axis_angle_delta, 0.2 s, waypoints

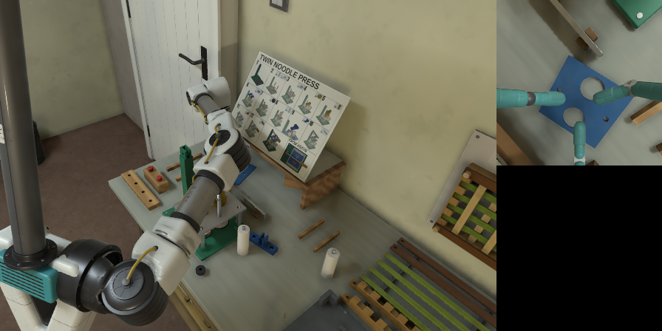R 791 -122 57, -5 -21 -98, 21 95 -22, 38, tips 0 -25 168, 22 13 167, -22 13 167. Base. Camera -185 -520 929, 73 25 -64, 35 -93 4

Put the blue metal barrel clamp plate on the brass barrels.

position: 0.1 0.0 -2.2; rotation: -0.64 -0.20 0.74 0.7; gripper: 3.8; thumb: 0.0 0.1 0.0; index: 0.0 0.0 0.0; middle: 0.0 0.0 0.0
base: 0.0 0.0 0.0
